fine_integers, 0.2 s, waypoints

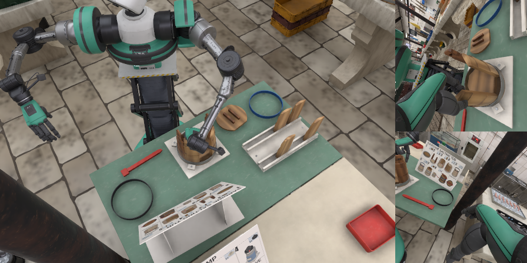R 371 -369 300, -7 15 -99, 91 42 0, 96, tips 15 -12 123, 21 106 124, 4 106 125, -13 107 122, -28 104 102. L 431 196 168, -6 -33 -94, 97 -25 2, 9, tips 16 -35 125, 24 -59 126, 7 -60 125, -10 -43 56, -22 -42 51. Base. Camera 1087 218 1287, -54 0 -84, 6 100 -3
37147,-36915,29962,-16085,-25298,-1406,9600,1494,-1206,12305,2111,10566,12424,395,10634,12532,-1254,10670,12162,-2815,10437,10222,43052,19573,16794,22882,17741,-3736,894,1559,-3517,12495,2402,-5863,12619,658,-5957,12535,-1026,-4298,5589,-2208,-4225,5074,0,0,0

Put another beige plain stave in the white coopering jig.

37103,-36911,30023,-16223,-25241,-1448,9600,1492,-1200,12307,2112,10562,12425,393,10631,12533,-1256,10666,12164,-2816,10434,10224,43027,19638,15776,22738,17773,-3695,0,1805,-5010,11997,2287,-4998,12378,558,-5258,12135,-1061,-4247,5571,-2168,-4225,5063,3,45,7
